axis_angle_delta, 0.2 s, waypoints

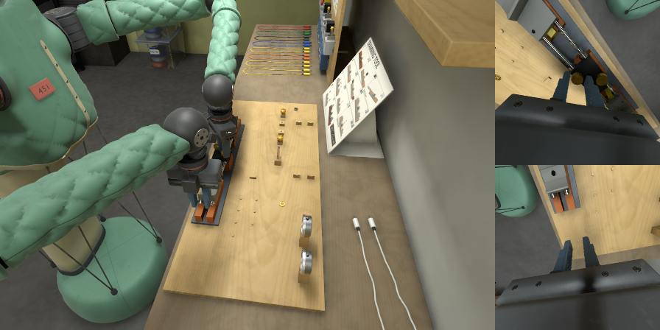R 668 -280 164, 0 0 -100, 100 1 0, 21. L 661 -8 99, 0 0 -100, -57 82 0, 28. Base. Camera 866 -743 720, -13 73 -67, 99 15 -3

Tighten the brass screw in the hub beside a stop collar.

right position: 0.0 0.0 0.0
left position: 0.0 0.0 0.0; rotation: 0.00 0.00 1.00 28.6
base: 0.0 0.0 0.0
